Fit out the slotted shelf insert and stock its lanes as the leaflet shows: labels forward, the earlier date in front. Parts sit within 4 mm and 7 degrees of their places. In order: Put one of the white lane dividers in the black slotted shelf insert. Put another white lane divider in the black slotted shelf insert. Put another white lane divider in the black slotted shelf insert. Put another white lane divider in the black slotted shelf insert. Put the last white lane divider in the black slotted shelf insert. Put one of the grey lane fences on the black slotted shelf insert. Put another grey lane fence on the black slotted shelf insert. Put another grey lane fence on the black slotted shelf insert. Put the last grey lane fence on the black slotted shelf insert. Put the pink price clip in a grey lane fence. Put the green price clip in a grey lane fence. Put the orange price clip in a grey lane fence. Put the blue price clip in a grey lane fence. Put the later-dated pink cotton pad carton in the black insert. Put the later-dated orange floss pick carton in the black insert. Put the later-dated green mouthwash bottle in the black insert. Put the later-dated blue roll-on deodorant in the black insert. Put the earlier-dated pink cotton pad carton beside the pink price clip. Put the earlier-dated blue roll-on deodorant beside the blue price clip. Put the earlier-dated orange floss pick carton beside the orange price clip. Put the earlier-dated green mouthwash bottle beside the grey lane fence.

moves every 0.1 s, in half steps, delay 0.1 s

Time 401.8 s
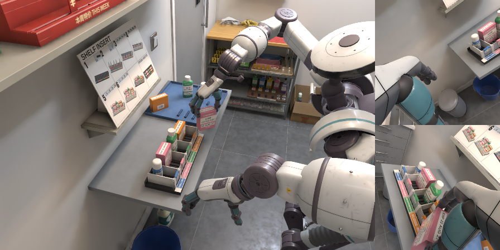C538 R523697526499600500410500456078t521508653i530606655m505607654e623625622 L521681375500600500594500467119t522514652i530370654m506370654e642606307

R443498418498460499500e408502458
R439500419498460499500e406508453
R436500420499460502500e406518451
R436500420498460501500e407530449
R436500420498460501500e407534442
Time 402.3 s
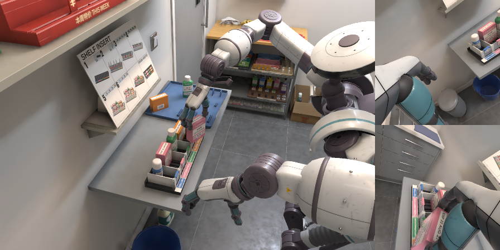C538 R510697505500600500431500428078t521508653i530606655m505607654e600625611 L521682375500600500594500467119t522514652i530370654m506370654e642606307

R436502422498460499500e408540439
R436502420500460500500e410542433
R436500422499460502500e413542428
R445508433499466502500e425540431
R460522452499476502500e448536451
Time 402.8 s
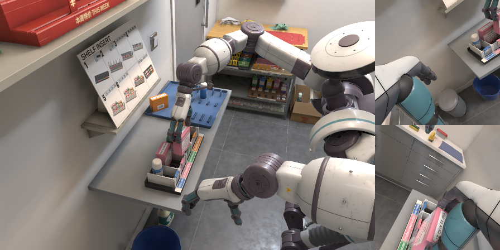C538 R494697485500600500460500408078t521508653i530606655m505607654e577635594 L521681375500600500594500467119t522514652i530370654m506370654e642606307

R478524475500488500500
R492514491
hold
R502500501499500502500
R502500501
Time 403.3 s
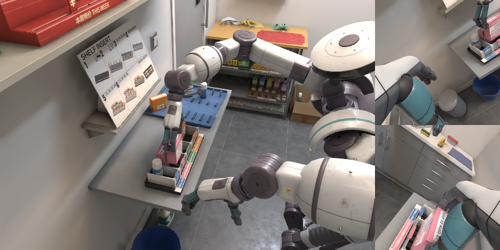C538 R488701478500600500471500404078t521508653i530606655m505607654e569640586 L521682375500600500594500467119t522514652i530370654m506370654e642606307

R500504500
R499522502
R500546500
R500562500501500498500e496530501
R500562500e494528498
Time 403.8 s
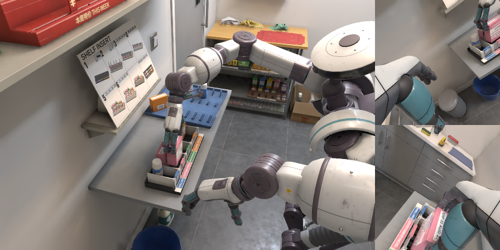C538 R489705478500600500471500404078t521508653i530606655m505607654e569643587 L521682375500600500594500467119t522514652i530370654m506370654e642606307

R500550500e496522499
R500532500t501512500i500492500m500495500e498514499
R500516500t500504500i500497500m500498500e497506497
R500510500t500499500i500501500m500501500e501506502
Re500500500
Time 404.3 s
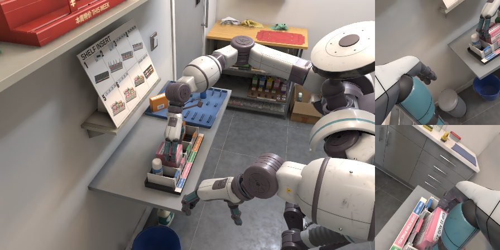C538 R488716478500600500471500404079t521508653i530606655m505607655e568648586 L521682375500600500594500467119t522514652i530370654m506370654e642606307

Ri500501500m500501500
R500500500t500500501i500501500m500501500
Rt500498500i500503500m500503500
Rt500494500i500507500m500507500
hold
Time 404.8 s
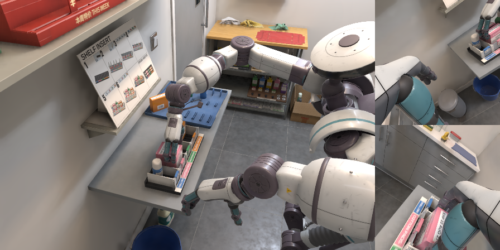C538 R488717478500600500471500404084t521505654i530609655m505609655e568648586 L521682375500600500594500467119t522514652i530370654m506370654e642607307

Rt500497500
R500488500
R500468500
R502452507
R507448519500498500500t500504500i500498500m500498500e513476512
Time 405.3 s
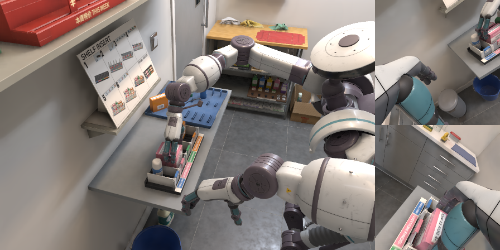C538 R488714478500600500471500404095t521500654i530615655m505615655e568647587 L521682375500600500594500467119t522514652i530370654m506370654e642607307

R518460543499494502500t500500499i500500499m500499500e528484531
R532480574499488504500t500499500i500501500e546500554
R541496598499484504500t500504501i500496501m500497500e562520571
R545502608501484504500t500502500i500497500m500499500e566522570
R548504604501484504500t500503500i500496500m500496500e568526566
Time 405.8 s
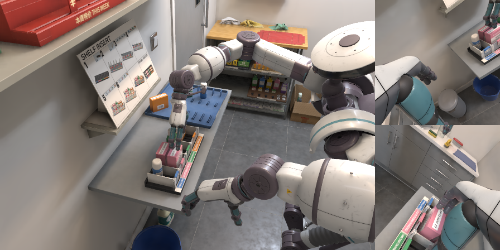C538 R494706491497600500478499402092t521502654i530614655m505614655e577645597 L521682375500600501594500467119t522514652i530370654m506370654e642607307

R546500602501482504500t500502500e573518564
R546504602501482502500t500503500i500497500m500496500e569522556
R545500601501484502500t500503500m500499500e572516553
R546502604501484502500t500499500i500500499m500499500e571516549
R548504604499482502500t500501500i500498500m500497500e572512545
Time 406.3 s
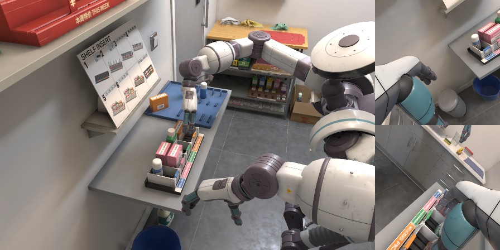C538 R504706517492600499492499400082t521507654i530609655m505609655e595650613 L521681375500600501594500467119t522514652i530370654m506370654e642607307

R545502606501482504500t500503500i500496500m500496500e571510540
R545500606501484504500e574514539
R546504604501484502500t500503500i500496500m500497500e569512533
R545504606501484502500t500503500i500498500e570514532
R543500605501484504500t500503500i500497500m500497500e567508527
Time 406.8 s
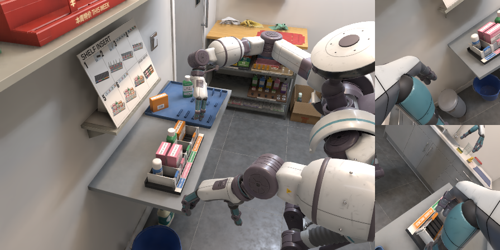C538 R516707543488599498507499400075t521509654i530604655m505605655e614654624 L521682375500600501594500467119t522514652i530370654m506370654e642607307

R545504608501484504500t500503500e566512524
R540498608501482504500t500503500i500497500m500497500e559504518
R538504610501482502500t500504500e550506515 Le498498499
R530502609501484502500i500497500m500497500e545502511
R527508613501484502500t500500499i500499500m500499500e534506510 Le501506502
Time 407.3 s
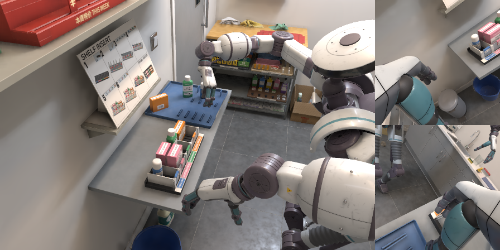C538 R525706570483598495521499402067t522514654i530601655m506601655e630656630 L521681375500600500594500467119t522514652i530370654m506370654e642606307

R520498615501484504500t500505500i500496500m500497500e529500507
R517506616501484502500t500501500i500499500m500498500e513504504
R506498617501484504500t500504500i500497500m500496500e502500501
R502504618501484504500m500499500e490502499
R496502618499484504500t500507499i500495499m500498499e478500496
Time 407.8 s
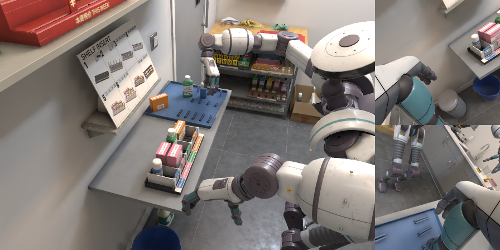C538 R530707599480598492535500406060t522518653i530597655m506598655e637657632 L521682375500600500594500467119t522514652i530370654m506370654e642606307

R496504618499484502500t500502500i500498500m500497500e471500493
R492502617501484504500t500503500i500497500m500496500e463496491
R492504617501486502500t500503500m500499500
R491508600501488502500t499500500i500499500m500499500
R494526569504492501500t499500500m500499500
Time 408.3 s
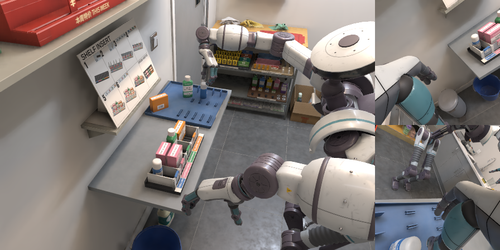C538 R529707628478597487547499412050t522523653i530593654m506594655e630657630 L521681375500600500594500467119t522514652i530370654m506370654e642606307

R495530536504496501500t500506500i500496500m500497500
Rt500501500i500499500m500499500
Rt500504500i500498500m500498500
Rt500498500i500502500m500501500
R500500500
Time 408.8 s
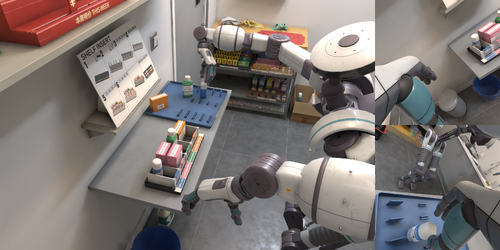C538 R527712637477596486551500414045t521526653i530591654m506592654e625659628 L521681375500600500594500467119t522514652i530370654m506370654e642606307

R500504500t500499500i500501500m500499500
R500518500i500499500m500499500
R500534500500498500500t500501500m500498500
R500542500i500500501m500499500e501510498
R500540500t500505500i500498500m500498500
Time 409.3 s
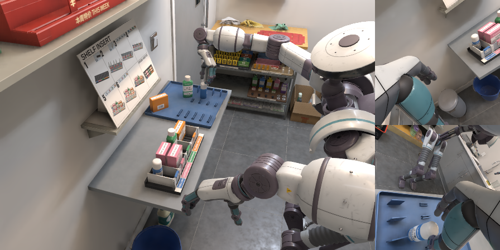C538 R528715637477597487551500414045t521525653i530591654m506591654e625660628 L521682375500600500594500467119t522514652i530370654m506370654e642606307

R500528500t500501500i500499500
R500520500t500503500i500496500m500496500
R500510500t500504500i500495500m500495500
Rt500504500i500495500m500495500
Rt500504500i500494500m500495500
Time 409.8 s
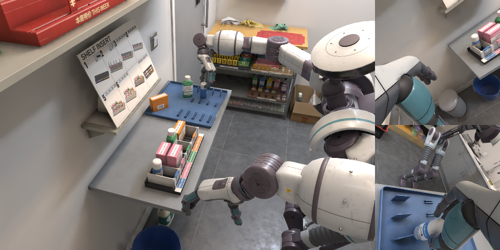C538 R527721637477597487551500414037t521529653i530587655m506586654e624662628 L521682375500600500594500467119t522514652i530370654m506370654e642606307

Rt500499500i500495500m501500500
Ri500494500m500501500
R500500500i500494500
Rt500501500i500499500m500499500
Rt500507499i500498499m500497499
